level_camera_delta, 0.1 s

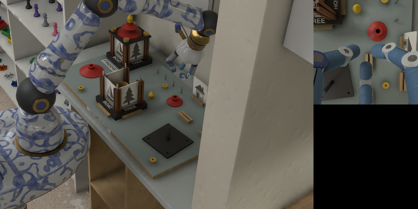R 126 975 1432, -25 91 34, 97 23 11, 19, tips 0 -17 147, 15 8 146, -15 9 147. Base. Camera 1173, 3 62 79, 100 -5 0

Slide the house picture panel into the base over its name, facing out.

R547514526500533519501t500500500i500500500m499500500 B500500500
